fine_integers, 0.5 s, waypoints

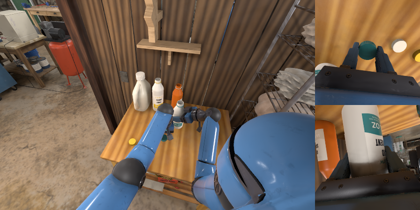R 520 -422 1002, 78 30 -55, -36 93 0, 74. L 466 -297 924, 0 0 -100, 44 90 0, 40. Camera 102 -42 1611, 62 -36 -69, -50 -86 0
52012,-42178,100206,-4015,21223,2144,7377,46638,-29719,92447,7071,30581,33,4041

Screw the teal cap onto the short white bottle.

52001,-42195,102601,-4023,21209,2144,6394,46668,-29676,94756,7072,30579,31,3072
